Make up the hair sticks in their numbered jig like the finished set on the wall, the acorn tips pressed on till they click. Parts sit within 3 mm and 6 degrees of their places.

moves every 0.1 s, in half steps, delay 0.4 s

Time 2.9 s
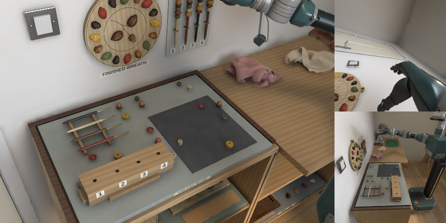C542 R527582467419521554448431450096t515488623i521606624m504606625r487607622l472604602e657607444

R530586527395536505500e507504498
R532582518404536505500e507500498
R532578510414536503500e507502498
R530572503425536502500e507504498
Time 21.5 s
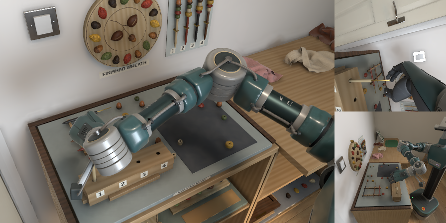C542 R463649394521580556420482557023t515528624i524566626m507566625r490540566l479539559e538606407

R519510577488534516500
R519512577489534515500e524514527
R521514575489534515500e521516524
R519516577490534517500e521518524
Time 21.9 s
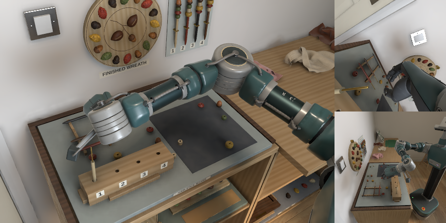C542 R467651411523587543438479576023t515528624i524566626m507566625r490540566l479539559e544610415

R519518577490534517500e524522524
R521520578490534517500e521518522
R521520578488534516500
R522522580488534516500
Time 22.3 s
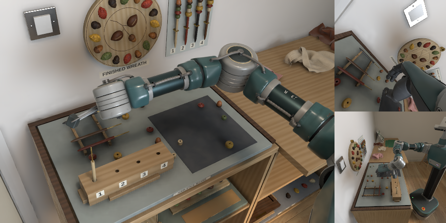C542 R470654427522593529461481590023t515528624i524566626m507566625r490540566l479539559e549613421

R522526582488534516500
R523530585490534517500
R524536589490532517500
R526540594490532517500
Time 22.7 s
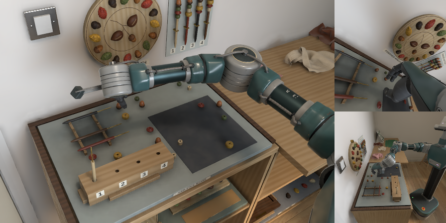C542 R474658443516597516486486598023t515528624i524566626m507566625r490540566l479539559e553617425

R526544588489530515500
R522548577492524512500
R516548557496514507500
R512544538500506503500
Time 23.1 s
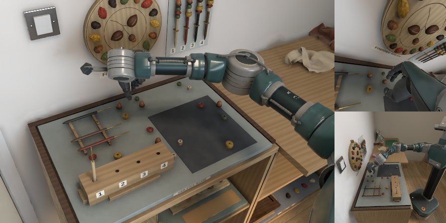C542 R478666461507600505510494599023t515528624i524566626m507566625r490540566l479539559e556622428

R506528517
R503512503
hold
hold
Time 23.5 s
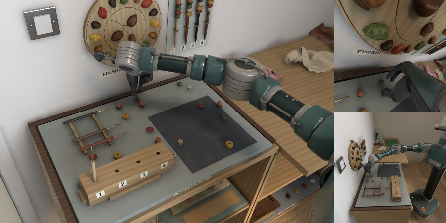C542 R481676476500600499525501597023t515528624i524566626m507566625r490540566l479539559e556627427

R499514501
R497530506
R497538503
R501532499501500501500t500503500i500497500m500497500
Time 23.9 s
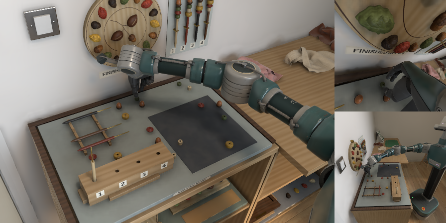C542 R482678478500600499525501597023t515528624i524566626m507566625r490540566l479539559e556628427

R503520497t500505500i500494500m500495500
R504512498
R503504497t500504500i500494500m500495500
R501500496t500499500i500498500m500495500
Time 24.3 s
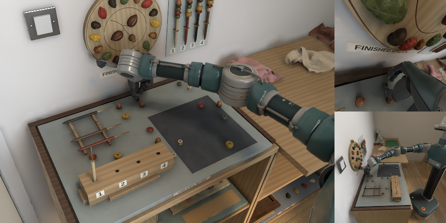C542 R481684479501600499525501597023t515528624i524566626m507566625r490540566l479539559e554632426

Ri500499500m500495500
Rt500505499i499497499m500499499
Rt501510497i499495498m500499498r500501498l500501498
Rt501515496i499494498m499498498r500500497l501500497
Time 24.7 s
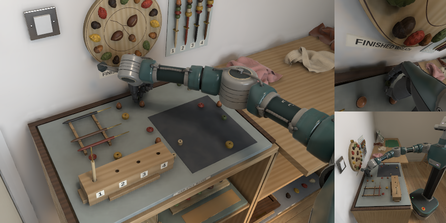C542 R481687479500600500525500597014t515532625i524561626m507561625r490540566l479539559e555632426

Rt501513496m499496498l501501497
Rt501511497r500500497l501501497
Rt502510497i499494498m500495498r500500497
Rl500500498
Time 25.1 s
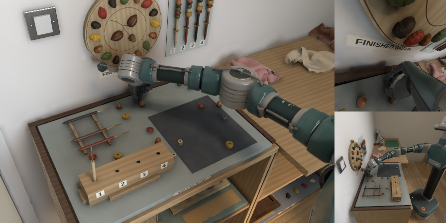C542 R481687479500600500525500597012t515532624i524559625m507560625r490540565l478539558e555632426

Rr500500497l500500498
R503494497
R501488496r500501497l500501498
R500470492
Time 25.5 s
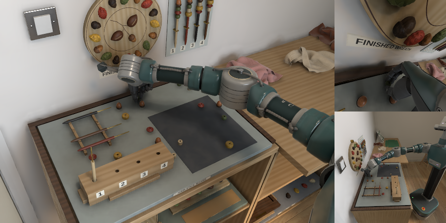C542 R481687479500600500525500597011t515534624i524559625m506559625r490540561l479540555e555632426

R498452479
R492436455500492500500r499501498l500501499e510468509
R487430431500484500500
R482428413500476500500
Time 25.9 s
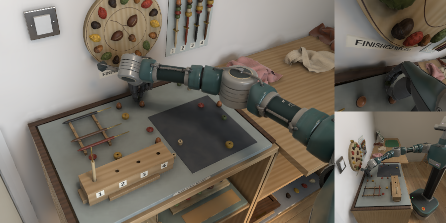C542 R481684478500600500525500597010t515534624i524559625m506559625r491541558l479541552e555631426

R481432405500472500500
R480438400499466499500r500502499
R480442400499464499500e509474502
R478444399499462499500e501472499
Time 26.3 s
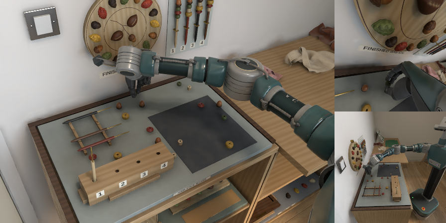C542 R479671467500600500516500599010t515534624i524559625m506559625r490542556l478542551e559625429

R478446396500460500500e496474496
R478450396500460500500e493480493
R478454396499460501500e491484492
R478456396497460500500e482482487
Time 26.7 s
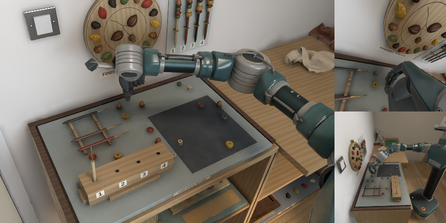C542 R475659447500600500491500600010t515534624i524559625m506559625r490543556l478542551e560620430

R479456395499460499500e478480483
R478456393500462500500e473480479
R478460391500464500500e469484475
R476464389500466500500e469482472
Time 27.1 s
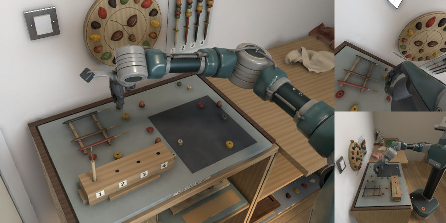C542 R470650426500600500463500593010t515534624i524559625m506559625r490543556l478542551e558616428

R478468391500468500500
R479476398500472500500
R481482407499480501500
R484488423499488501500
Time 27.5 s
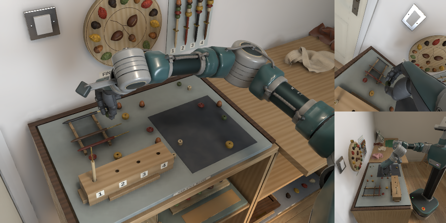C542 R466642404500600500441500580010t515534624i524559625m506559625r490543556l478542551e552611423

R489492441
R494496465
hold
hold
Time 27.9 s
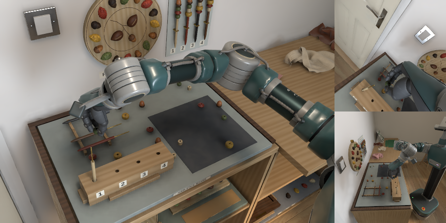C542 R462638386500600500429500570010t515534624i524559625m506559625r490543556l478542551e545609416

hold
hold
R498510493
R495520490e496502496
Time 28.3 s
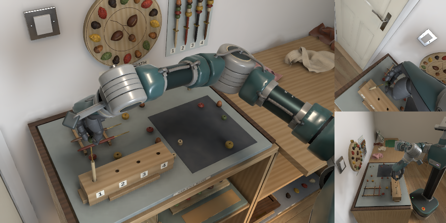C542 R461637381500600500429500570010t515534624i524559625m506559625r490543556l478542551e543609414

R495520490e496504496
R498514496
R500514497
R501516499
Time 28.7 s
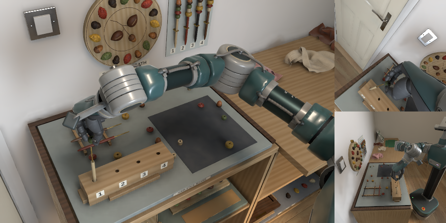C542 R460639381500600500429500570010t515534624i524559625m506559625r490543556l478542551e543609414

R501512496
hold
hold
hold
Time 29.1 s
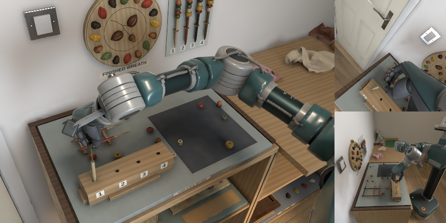C542 R460643381500600500429500570010t515534624i524559625m506559625r490543556l478542551e543611414

R500516497
R498534496
R497542494
R498538493
R500532492i498493498m500497499
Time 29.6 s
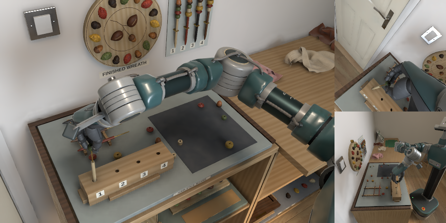C542 R460644380500600500429500570010t515534624i524559625m506559625r490543556l478542551e543612414

R500528494t501508498i498495498m500498499
R500518497t500503500i499498500m500499500
Rt500499500i501500500m500501500
R500500497t500499500i501501500
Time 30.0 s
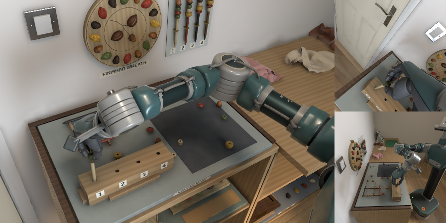C542 R459652380500600500429500570010t515534624i524559625m506559625r490543556l478542551e542616414

Rt500498500i500502500m500502500
Rt500498500i500503500m500503500
Rt500497500i500504500m500504500
Ri500504500r500499501l500499501
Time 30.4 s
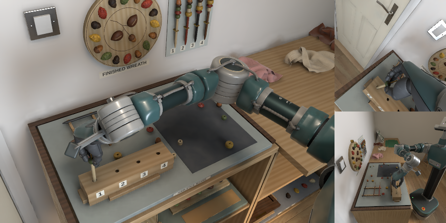C542 R459655380500600500429500570013t514532624i525560626m506560625r490543556l478542551e542618414

Rr500499502l500500503
R501482499i499501500m500501500r500498506l501498505
R501458499r500499504l500499503
R500430497r500498506l501497504e501458493
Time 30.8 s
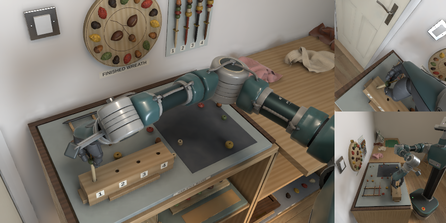C542 R459655379500600500429500570020t514529624i525564626m506564625r490543556l478542551e542618414

R501414496499496499500r500499505
R500418506500488500500t501500500l501499503
R498442517500476500500
R494478527500466500500r500500501
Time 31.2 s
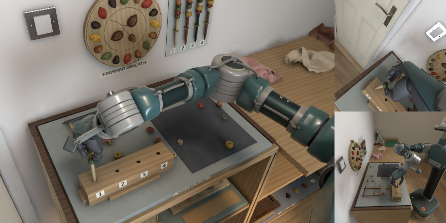C542 R459648380500600500429500570021t514529624i524565626m506565625r490541561l478540556e542614414

R494512527500462500500r500500501l500501501
R496534526500462500500
R497540521501464501500
R497542519501464501500
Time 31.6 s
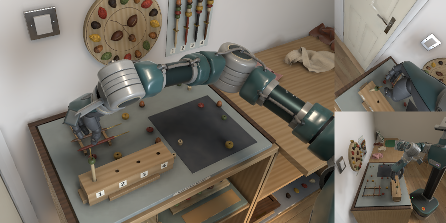C542 R458635383500600499419500559021t515529624i524565626m506565625r490540565l479539559e545608416

R495542517500464500500
R495544520500464500500
R495548523500464500500e524532522
R495548523499468501500
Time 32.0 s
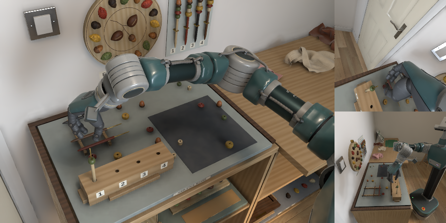C542 R457643388500600500407500536022t515529624i524565626m506565625r490540566l479539560e550615422

R497544521499476501500
R498532514500486500500
R499514504
hold
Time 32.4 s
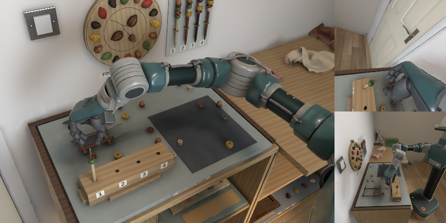C542 R456652393500600500401500512022t515529624i524565626m506565625r490540566l479539560e554622426

hold
hold
Rt500498500i500503500
Rt500489502i499513502m499492494
